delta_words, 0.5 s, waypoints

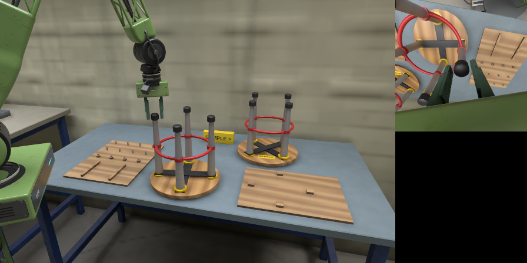R -165 330 965, 1 100 0, -99 1 -13, 38. Base. Camera 584, -1 37 93, 100 2 0

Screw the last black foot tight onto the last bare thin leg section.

R right 0 ccw 46 B500500500
